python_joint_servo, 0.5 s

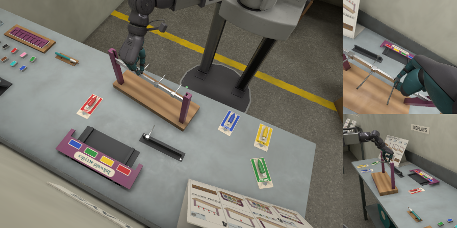R joints 29 94 93 20 -68 -23, 647 -237 213, -8 16 -98, 99 -10 -10, 0, tips 15 39 122, 16 61 122, 7 32 70, -8 29 64, -17 31 56. Torso joints 699. Base. Camera 1036 84 820, -42 -19 -89, -49 87 5
arm.servo_j([0.498, 1.639, 0.093, 0.344, -1.190, -0.395])
arm.gripper.move(0.000)
arm.move_thumb(0.015, 0.039, 0.122)
arm.move_index(0.016, 0.061, 0.122)
arm.move_middle(0.007, 0.032, 0.070)
arm.move_ring(-0.008, 0.029, 0.064)
arm.move_little(-0.017, 0.031, 0.056)
torso.move(0.699)
base.move(0.000, 0.000, 0.000)

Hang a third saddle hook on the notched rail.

arm.servo_j([0.498, 1.616, 0.092, 0.347, -1.169, -0.404])
arm.move_thumb(0.017, 0.053, 0.117)
arm.move_index(0.017, 0.053, 0.120)
arm.move_middle(0.007, 0.032, 0.071)
arm.move_ring(-0.008, 0.029, 0.063)
arm.move_little(-0.016, 0.031, 0.058)
